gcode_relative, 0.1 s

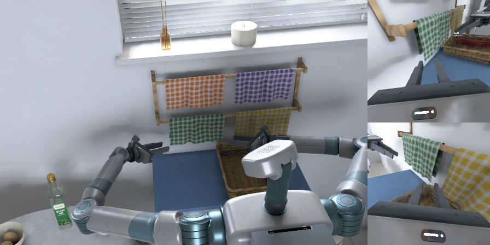R 746 -22 156, 64 69 -34, 73 -68 0, 35. L 748 316 156, 58 -74 -34, -79 -61 -1, 37. Base. Camera -752 311 1364, 81 -5 -58, -10 -99 -5

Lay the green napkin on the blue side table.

T1 G91 G1 X0.8 Y0.7 Z-0.5 A-0.1 B0.0 C0.2 S35.4
T2 G91 G1 X0.6 Y-0.2 Z-0.6 A-0.5 B-0.2 C0.2 S37.2
